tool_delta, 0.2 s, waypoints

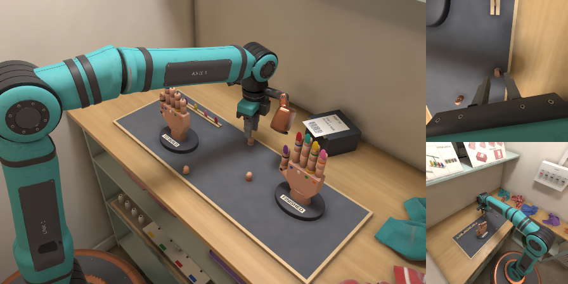R 109 686 839, 0 100 0, 52 0 85, 31. Camera 1604, 0 66 75, 100 0 0

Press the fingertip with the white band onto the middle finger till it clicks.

R499501502500500502500
